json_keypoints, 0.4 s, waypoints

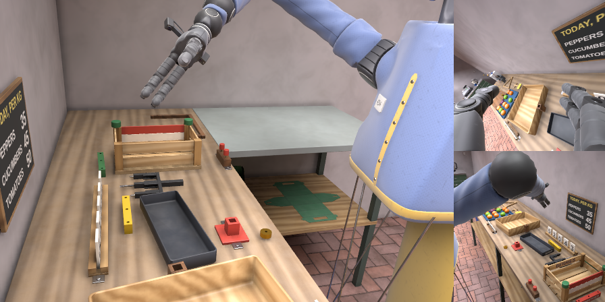R 735 112 392, 34 86 -38, 52 -51 -68, 123, tips 0 -72 181, 15 73 181, -15 73 181. Base. Camera 681 944 560, -9 -92 -38, -100 8 6
{"arm": {"points": [695.0, 9.2, 438.0, 698.1, 148.7, 440.8, 772.5, 76.1, 343.1], "thumb": [0.0, -71.8, 181.0], "index": [15.2, 73.3, 181.3], "middle": [-15.2, 73.4, 181.3]}, "base": [0.0, 0.0, 0.000]}

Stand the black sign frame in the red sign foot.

{"arm": {"points": [715.2, -23.5, 416.6, 764.7, 113.5, 417.9, 748.5, 21.2, 282.0], "thumb": [0.0, -84.8, 177.0], "index": [15.2, 83.4, 178.3], "middle": [-15.2, 83.4, 178.3]}, "base": [0.1, -0.2, 0.000]}
